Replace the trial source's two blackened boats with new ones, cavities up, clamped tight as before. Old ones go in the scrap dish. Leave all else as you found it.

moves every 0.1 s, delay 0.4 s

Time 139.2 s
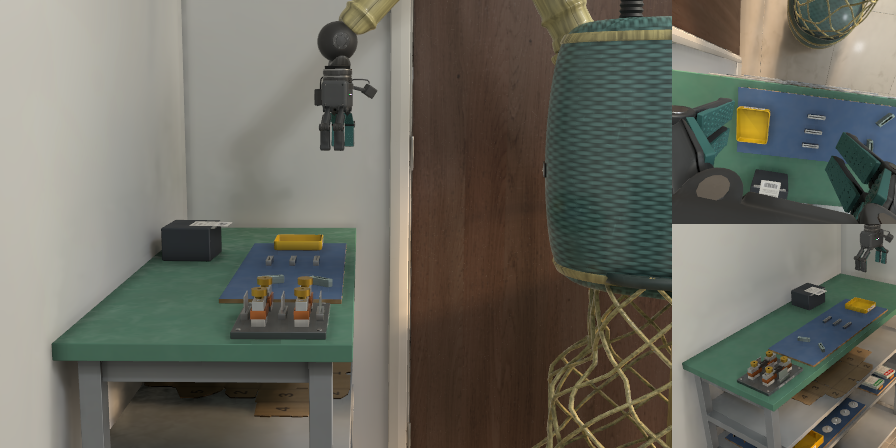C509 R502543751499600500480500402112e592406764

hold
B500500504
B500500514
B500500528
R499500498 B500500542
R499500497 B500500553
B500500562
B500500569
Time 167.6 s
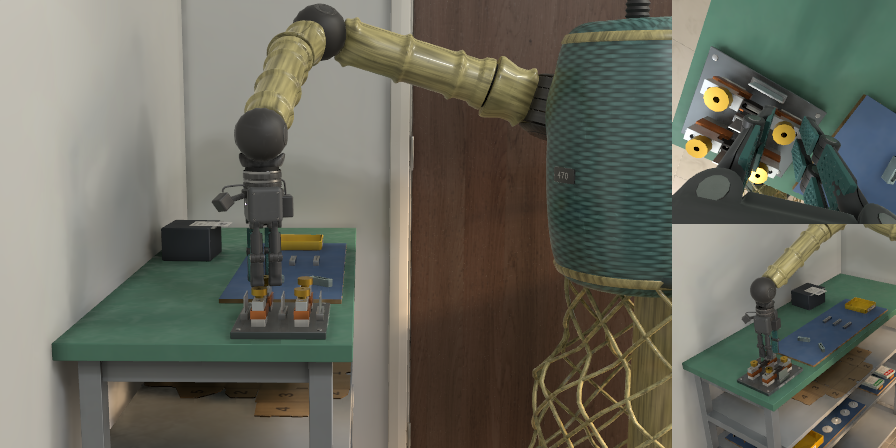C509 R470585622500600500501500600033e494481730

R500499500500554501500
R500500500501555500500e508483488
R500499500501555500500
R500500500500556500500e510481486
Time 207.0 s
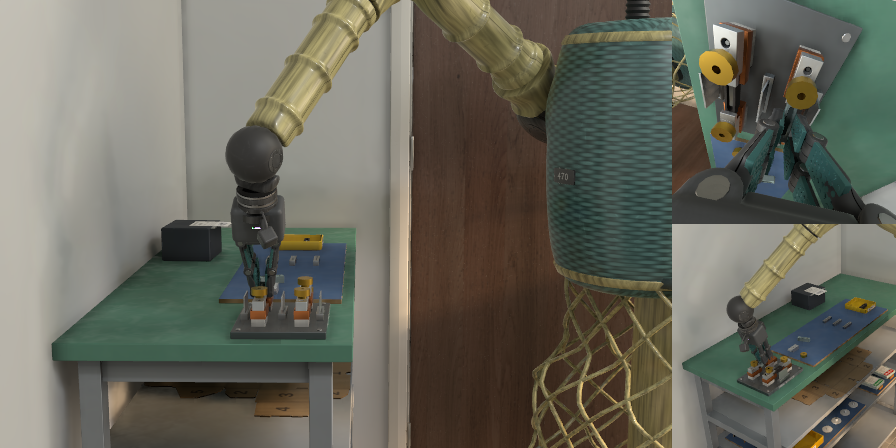C509 R470588615501593537400500503012e532455660

R501501501492500500500e492492517
R501502501491500500500
R500502501490500500500
R500502500492500500500
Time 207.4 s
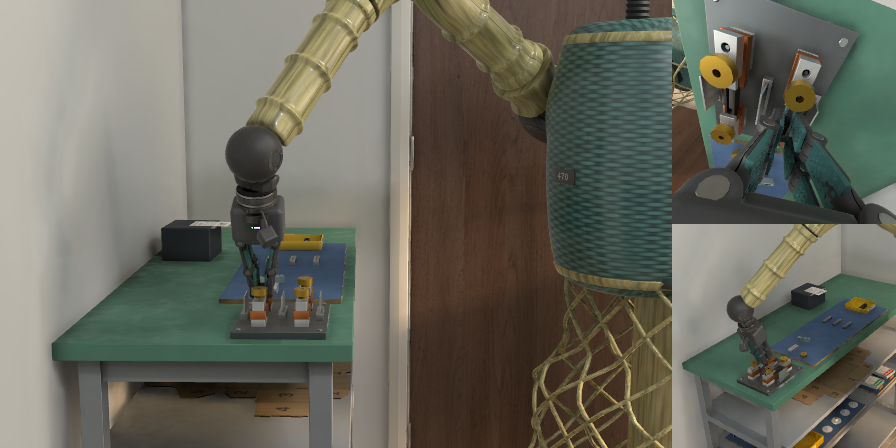C509 R470587615501594534400500503012e531454662

R500502499493500500500
hold
hold
hold
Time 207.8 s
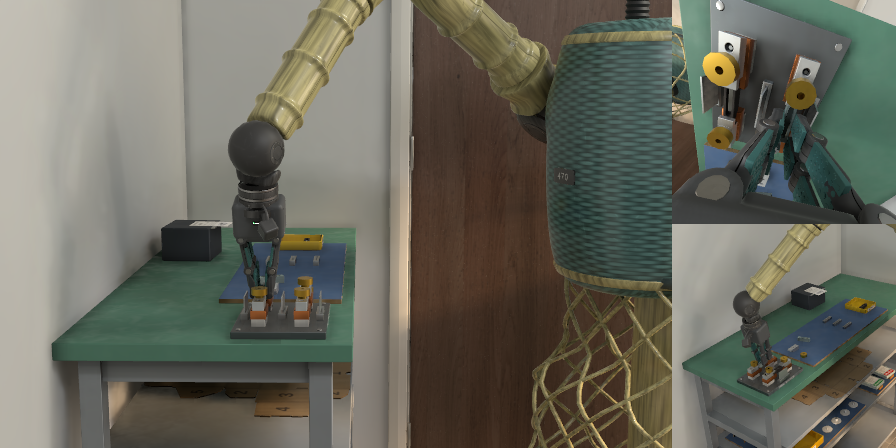C509 R470588615500598521400500503012e528451669

R501500499499500500500
R501501499498500500500
R501501500497501500500
R501501500496501500500
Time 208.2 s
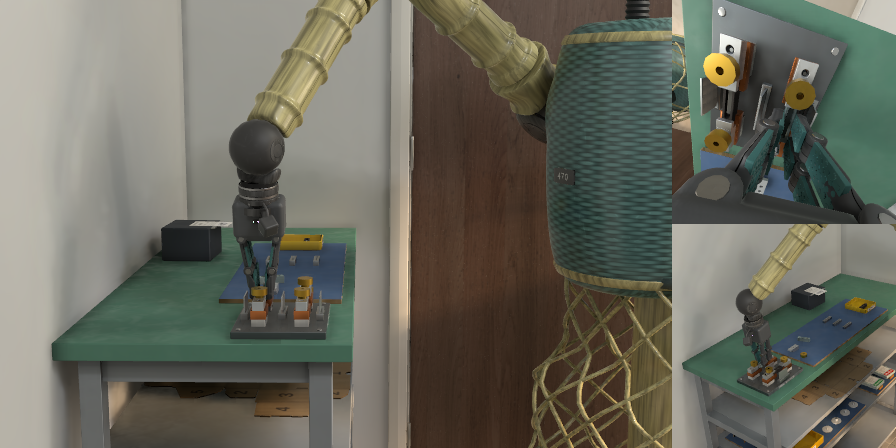C509 R470589615500598518400500503012e528450671

R500501500496500500500
hold
R499501501498500500500
R499501501498500500500
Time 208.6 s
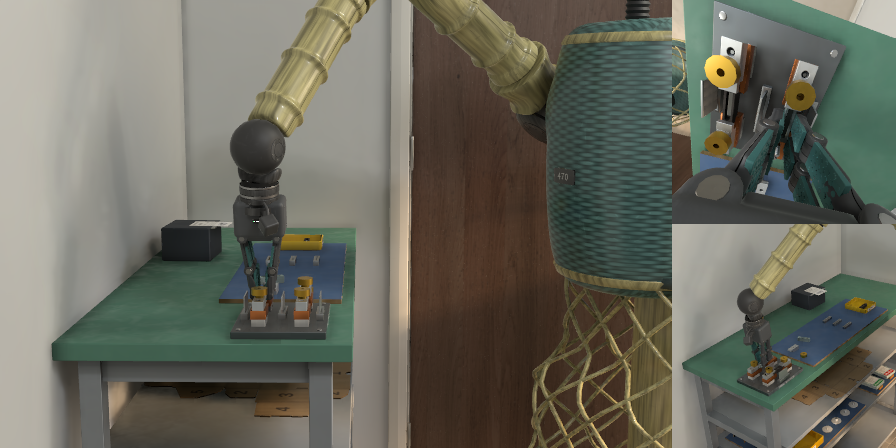C509 R470589615500599513400500504012e527449673

R499501501497500500500
R500501501496500500500
R501502502495500500500
R501502502495500500500
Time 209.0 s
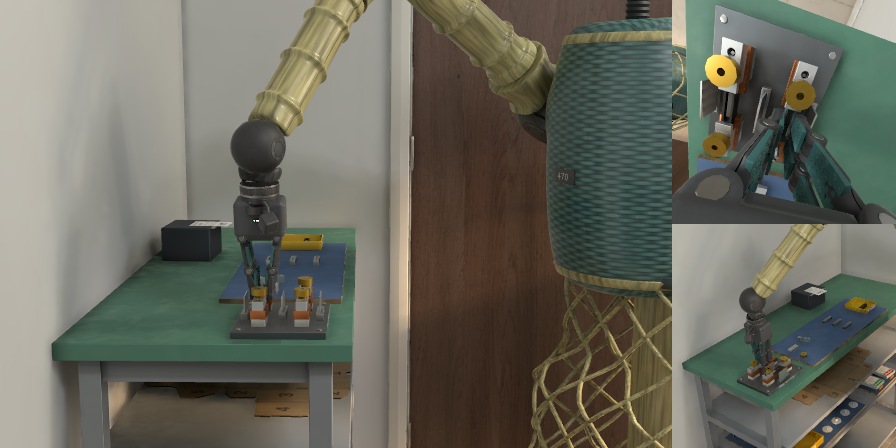C509 R470589615500600510400500504012e526449676

R501502502495500500500
hold
R500500500
hold
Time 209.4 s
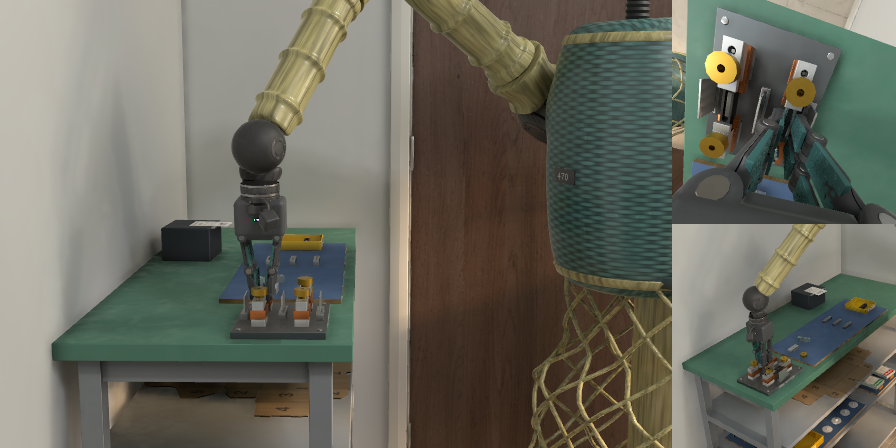C509 R470590615500600503400500504012e524448680

hold
R500500500500500500510
R500500500500500500508
hold
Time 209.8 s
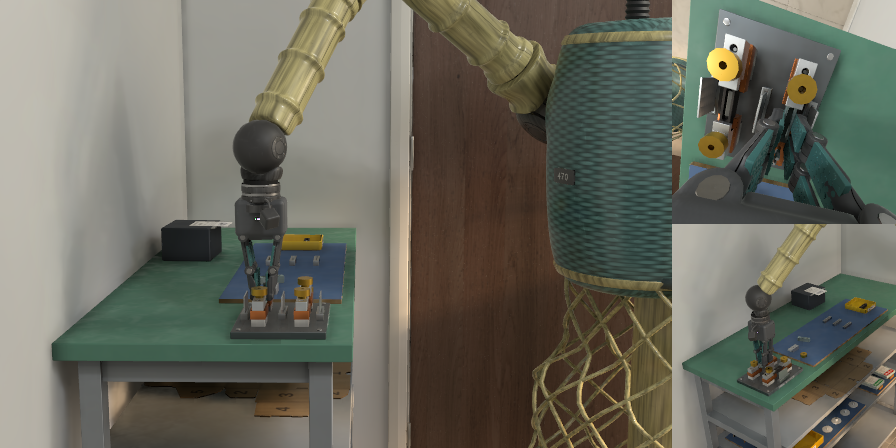C509 R470590616500600500400500504012e523447682

hold
R500495500
R500482501e503490508
R501473510500500500512e505482517
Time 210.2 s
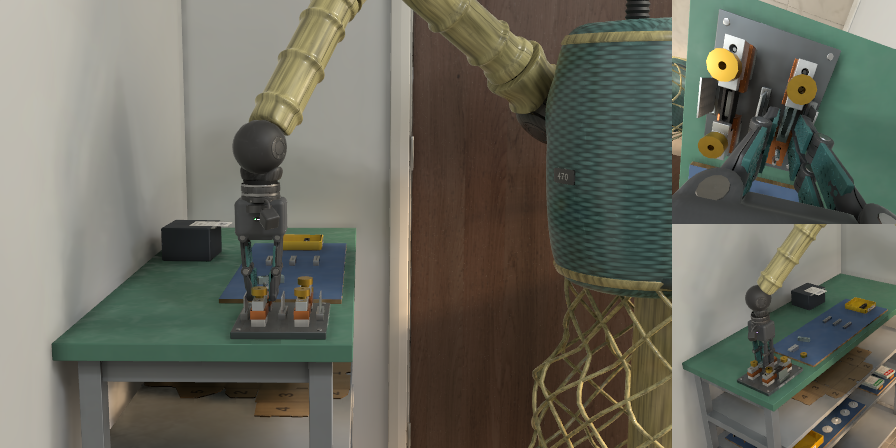C509 R470590616500600500400500504020e523447682

R501473529e506477528
R501481547e505476536
R501491557e502479540
R502500560e500484540
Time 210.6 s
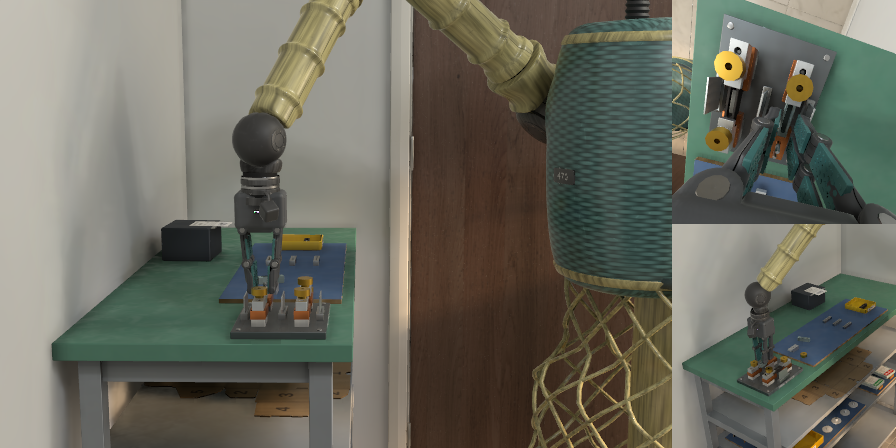C509 R470584617500600500400500504021e524443686

R502505560e498488538
R502511553e496494531
R501522538e492504516
R501528521e489511502
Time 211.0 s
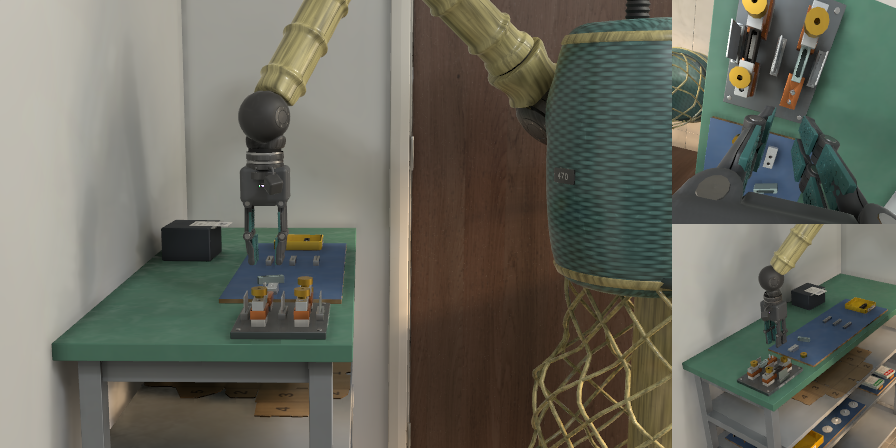C509 R471579640500600500400500504032e526434702

R500524507
R500515502
R501507500
hold
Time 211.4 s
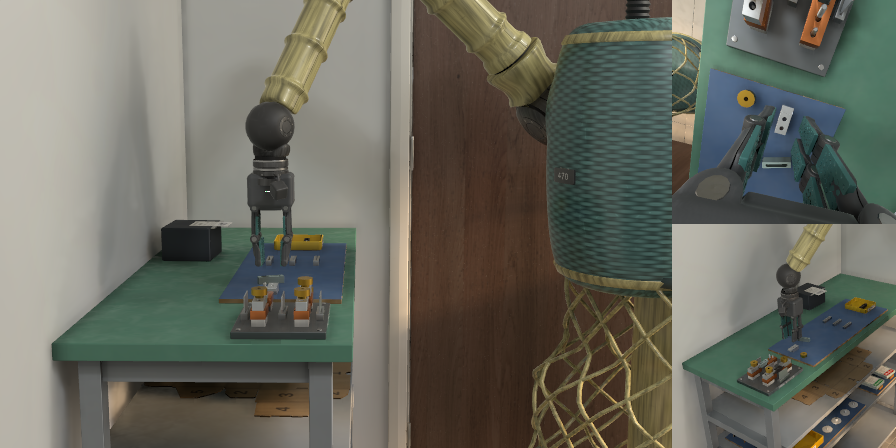C509 R472587657500600500400500504032e523435710

hold
hold
hold
hold
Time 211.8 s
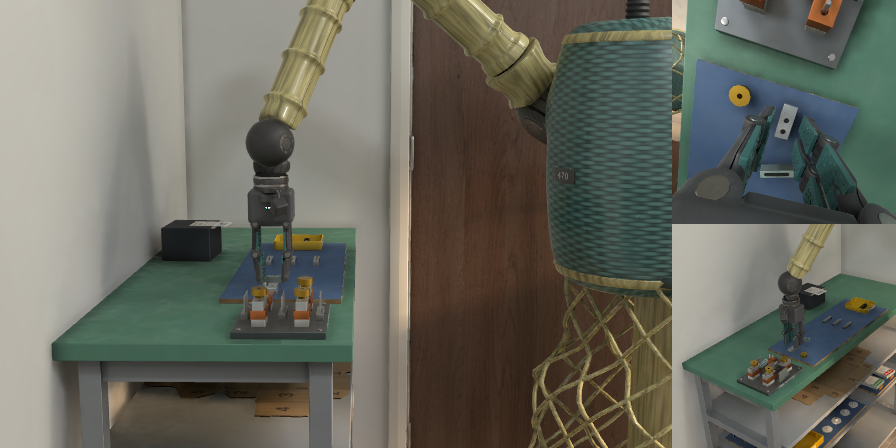C509 R472591657500600500400500504032e521437709

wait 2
R501506500
R501512500
R500514500
R499510500
